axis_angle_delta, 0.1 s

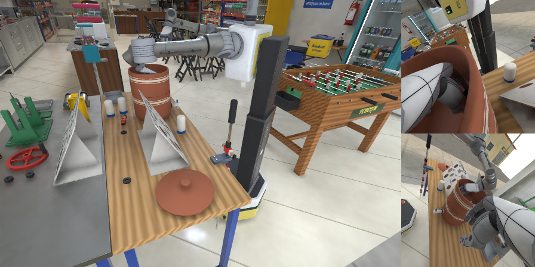R 645 18 1189, 0 0 -100, -27 96 0, 36, tips 14 25 134, 25 77 136, 6 77 136, -11 43 71. L 486 342 1008, -19 12 -97, 54 84 0, 16, tips 16 -28 122, 18 -72 123, 7 -47 75, -11 -44 66. Base. Camera -402 1214 1481, 44 -72 -54, -84 -54 4

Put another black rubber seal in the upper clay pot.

right position: 0.0 0.0 0.0; gripper: 3.6; thumb: 0.0 0.0 0.0; index: 0.0 0.0 -0.1; middle: 0.0 0.0 0.0; ring: 0.0 0.0 0.0
left position: 0.3 -0.1 0.9; rotation: 0.57 0.81 0.16 0.1; gripper: 0.1; thumb: 0.0 -0.2 0.0; index: 0.0 0.3 -0.1; middle: 0.0 0.0 0.1; ring: 0.0 0.0 0.0
base: 0.0 0.0 0.0
